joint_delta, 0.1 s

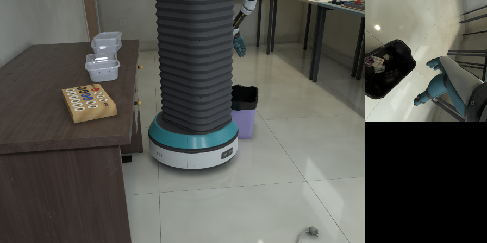R joints -43 25 86 -16 -49 63, 1 -477 549, -52 -11 -84, 64 -70 -31, 96, tips 15 -12 123, 21 106 124, 4 106 125, -12 107 122, -28 104 102. Torso joints 316. Base. Camera -1388 1375 1141, 66 -62 -42, -69 -72 -3

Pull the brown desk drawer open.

R512490473493507492500t499500500i500501501m500500500r500500500l500500500 T525 B500500500
